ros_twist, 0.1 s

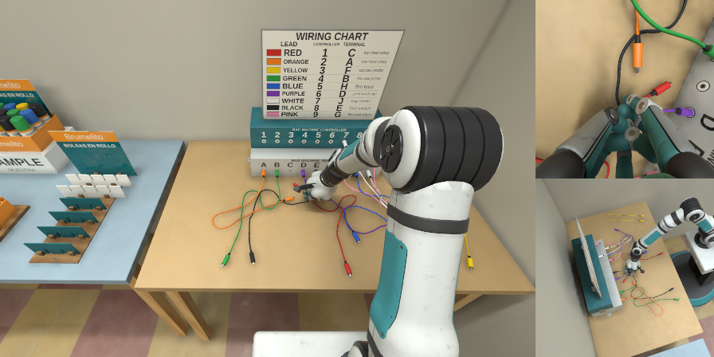R 626 29 858, 30 22 -93, 81 -58 12, 14, tips 0 24 105, 9 -5 149, 3 10 147, 5 -9 126, 23 9 80. Base. Head 0 45. Camera 24 187 1557, 71 0 -71, 0 -100 0

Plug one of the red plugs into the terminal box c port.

twist: {linear: {x: 0.000, y: 0.000, z: 0.000}, angular: {x: 0.00, y: 0.00, z: 0.00}}
gripper: {position: 0.027}
thumb: {thumb_x: 0.000, thumb_y: 0.007, thumb_z: 0.009}
index: {index_x: 0.000, index_y: 0.000, index_z: 0.000}
middle: {middle_x: 0.000, middle_y: 0.000, middle_z: 0.000}
ring: {ring_x: 0.000, ring_y: 0.000, ring_z: 0.000}
little: {little_x: 0.000, little_y: 0.000, little_z: 0.000}
cmd_vel: {linear: {x: 0.000, y: 0.000}, angular: {z: 0.00}}
head: {pan: 0.00, tilt: 0.00}
